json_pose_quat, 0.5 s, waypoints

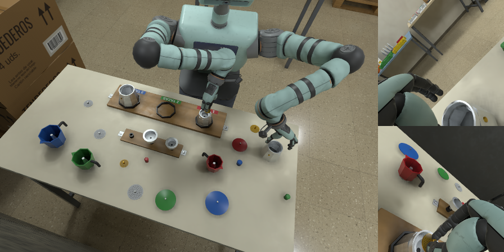R 373 0 95, 0 0 -100, 88 -47 0, 0, tips 13 30 104, 14 47 106, 6 37 61. L 490 285 80, 0 0 -100, -14 -99 0, 72, tips 13 3 105, 18 -82 106, 3 -82 105. Base. Camera 946 -39 821, -55 -3 -83, -12 99 4
{"right": {"position": [0.373, 0.000, 0.095], "rotation": [0.001, 0.858, 0.514, 0.002], "gripper": 0.000, "thumb": [0.013, 0.030, 0.104], "index": [0.014, 0.047, 0.106], "middle": [0.006, 0.037, 0.061]}, "left": {"position": [0.490, 0.285, 0.080], "rotation": [0.001, 0.997, -0.071, 0.001], "gripper": 0.072, "thumb": [0.013, 0.003, 0.105], "index": [0.018, -0.082, 0.106], "middle": [0.003, -0.082, 0.105]}, "base": [0.000, 0.000, 0.000]}

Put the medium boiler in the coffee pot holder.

{"right": {"position": [0.373, -0.007, 0.090], "rotation": [0.005, 0.878, 0.479, 0.000], "thumb": [0.013, 0.031, 0.104], "index": [0.014, 0.045, 0.105], "middle": [0.006, 0.037, 0.060]}, "left": {"position": [0.490, 0.285, 0.081], "rotation": [-0.001, 0.997, -0.073, 0.003]}, "base": [0.000, 0.000, 0.001]}
